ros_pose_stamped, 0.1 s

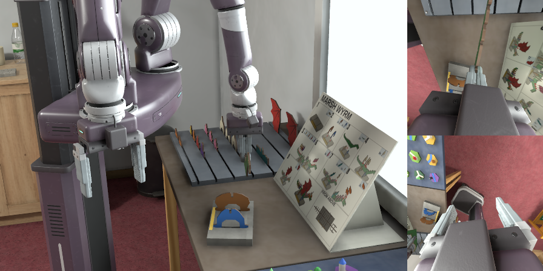R 166 -440 288, 0 0 -100, -71 -71 0, 94. L 317 114 115, 1 1 -100, 98 22 1, 4. Base. Camera 553 -1306 719, -23 91 -35, 97 23 -4
right_pose: {position: {x: 0.1659, y: -0.4398, z: 0.2879}, orientation: {x: 0.924, y: -0.381, z: 0.001, w: 0.001}}
right_gripper: {position: 0.0940}
left_pose: {position: {x: 0.3166, y: 0.1145, z: 0.1148}, orientation: {x: 0.624, y: 0.781, z: 0.005, w: 0.001}}
left_gripper: {position: 0.0043}
base: {forward: 0.0000, left: 0.0000, turn_left: 0.000}

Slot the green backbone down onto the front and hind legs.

right_pose: {position: {x: 0.1656, y: -0.4398, z: 0.2878}, orientation: {x: 0.924, y: -0.381, z: 0.001, w: 0.000}}
left_pose: {position: {x: 0.3122, y: 0.0559, z: 0.1152}, orientation: {x: 0.638, y: 0.770, z: 0.000, w: 0.002}}
left_gripper: {position: 0.0000}
base: {forward: -0.0002, left: -0.0001, turn_left: 0.000}
